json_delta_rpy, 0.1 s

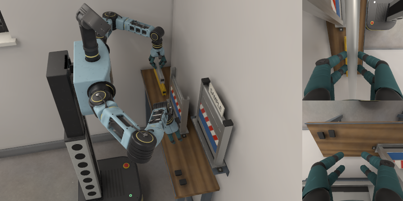R 395 -224 192, 33 0 -95, -1 100 0, 39, tips 19 -28 131, 19 27 131, -19 27 131, -19 -27 131. L 417 324 226, 1 -2 -100, -100 0 -1, 18, tips 19 17 130, 19 -18 131, -19 -18 131, -19 17 131. Base. Camera 125 -1087 1309, 12 71 -69, 98 -19 -1

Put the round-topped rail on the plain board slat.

{"left": {"position": {"x": 0.2, "y": -19.3, "z": 11.2}, "grip": 0.03}}
